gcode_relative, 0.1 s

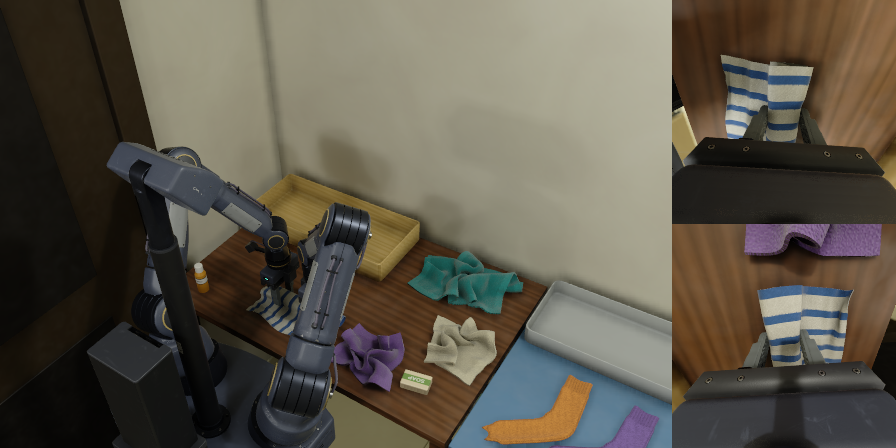R 404 8 25, 0 0 -100, -100 0 0, 43. L 404 134 26, 0 0 -100, 100 0 0, 44. Base. Camera -607 -828 1376, 62 47 -63, 57 -82 -5

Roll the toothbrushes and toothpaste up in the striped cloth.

T1 G91 G1 X1.3 Y0.0 Z5.4 A0.0 B0.0 C0.0 S41.6
T2 G91 G1 X0.6 Y0.0 Z6.5 A0.0 B0.0 C0.0 S41.7
